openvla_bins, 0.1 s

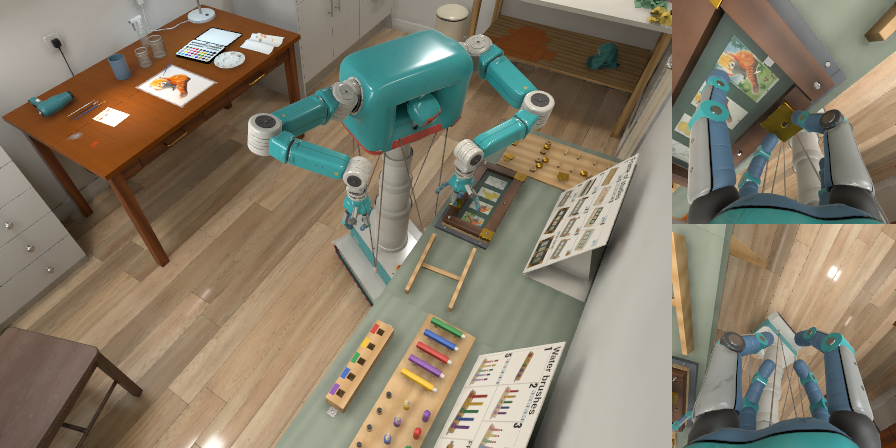R 67 -5 1417, 3 64 77, -57 -62 54, 36, tips 0 -24 123, 25 0 123, 0 25 123, -25 0 123. L 422 -84 1574, 5 64 77, -57 65 -50, 26, tips 0 20 122, 76 0 122, 0 -19 122, -76 0 122. Base. Camera 1246, -4 -64 -77

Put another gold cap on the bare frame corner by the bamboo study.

128 128 128 128 128 128 73 128 128 128 128 128 128 128 128 128 128 128 128 121 131 128 128 128 128 23 128 128 128 128 128 128 128 128 128 128 128 128 128 128 128
